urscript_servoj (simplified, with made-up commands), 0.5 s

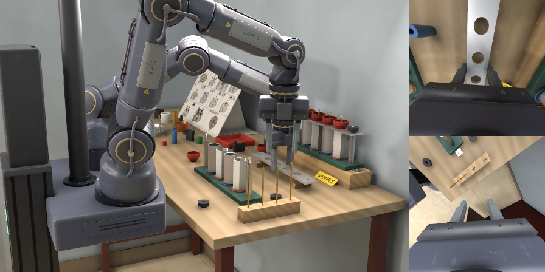R joints 16 7 7 103 -22 68 -62, 392 -332 206, 0 0 -100, 88 -48 0, 49. L joints -38 75 -41 55 23 65 102, 598 -11 34, 0 0 -100, 100 2 0, 45. Torso joints 505. Base. Camera -245 -1334 549, 39 89 -26, 92 -40 0
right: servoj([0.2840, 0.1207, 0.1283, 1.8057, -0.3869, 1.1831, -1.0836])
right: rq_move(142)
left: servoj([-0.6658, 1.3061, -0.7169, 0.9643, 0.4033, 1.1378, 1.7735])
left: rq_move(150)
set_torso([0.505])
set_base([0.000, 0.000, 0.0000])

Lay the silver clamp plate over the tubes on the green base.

right: servoj([0.2842, 0.1202, 0.1283, 1.8067, -0.3870, 1.1825, -1.0836])
left: servoj([-0.8316, 1.0793, -0.7590, 1.1759, 0.3510, 1.1931, 1.7967])
left: rq_move(173)
